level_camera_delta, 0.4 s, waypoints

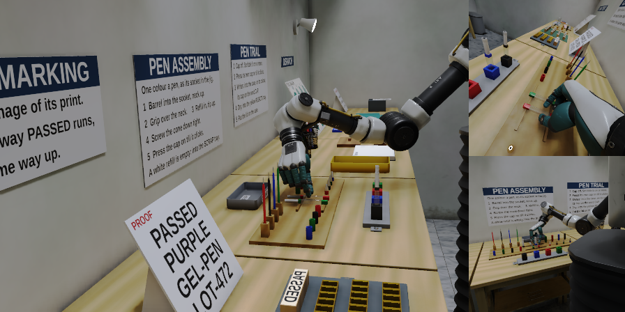R 179 355 1241, 28 95 -15, -33 -5 -94, 6, tips 15 31 124, 15 63 126, 6 43 74, -10 40 66, -21 39 59. Base. Camera 394, -1 20 98, 100 5 0

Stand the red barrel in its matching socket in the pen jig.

R500512500500500500501t500499500i500500500m500500499r500500500l500500500 B500500500
